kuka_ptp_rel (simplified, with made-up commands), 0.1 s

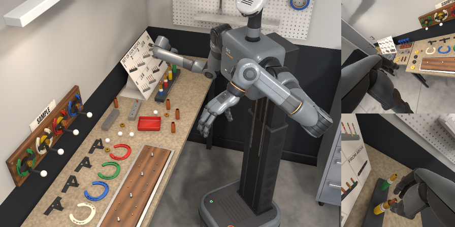R joints -7 18 50 93 -21 -106 93, 141 -688 1018, 0 -1 -100, -87 -49 0, 21, tips 17 29 124, 25 66 124, 6 66 125, -13 41 66. L joints 14 84 27 123 86 -97 34, 471 381 1431, 0 0 -100, -100 0 0, 96, tips 17 13 122, 29 -106 123, 6 -107 125, -18 -107 121. Torso joints 857. Base. Camera 1049 1261 2318, -33 -71 -63, -90 44 -3

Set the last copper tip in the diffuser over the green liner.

R: PTP_REL {A1 -0.06, A2 -0.14, A3 0.03, A4 0.28, A5 -0.03, A6 -0.08, A7 -0.04}
R: GRIP(18.8)
R: SET_index({index_x 0.2, index_y -1.1, index_z -0.1})
L: PTP_REL {A1 -0.25, A2 -0.29, A3 0.54, A4 0.04, A5 -0.04, A6 -0.31, A7 -0.20}
